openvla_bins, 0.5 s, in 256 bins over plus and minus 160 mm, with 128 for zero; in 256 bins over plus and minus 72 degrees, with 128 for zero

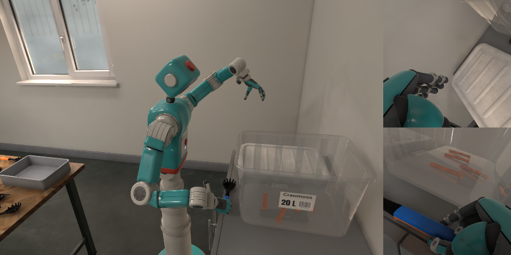R 128 296 912, 19 47 86, 97 5 -24, 6, tips 10 19 82, 10 40 83, 4 29 43, -6 27 38, -14 27 35. L 282 -131 1095, 5 91 41, -97 -6 25, 63, tips 10 8 81, 14 -69 82, 2 -69 83, -9 -70 80, -18 -67 68. Camera 681, -5 -91 -41

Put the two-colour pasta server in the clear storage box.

109 62 102 126 128 129 0 128 128 128 128 128 128 128 128 128 128 128 128 128 128 128 128 128 128 128 128 128 255 128 128 128 128 128 128 128 128 128 128 128 128 128 128 128
